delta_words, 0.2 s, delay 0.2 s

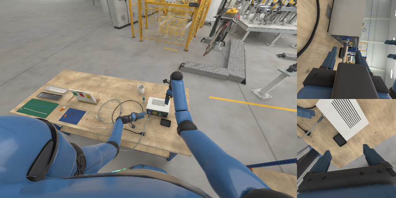R 176 622 504, 0 100 1, 66 -1 75, 94. L -45 832 478, 89 24 39, 28 -96 -7, 56. Base. Camera 916, 0 78 63, 100 0 0

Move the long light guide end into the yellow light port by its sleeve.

R right 0 L right 45 down 17 away 12 tipaway 0 close 33 B500500500
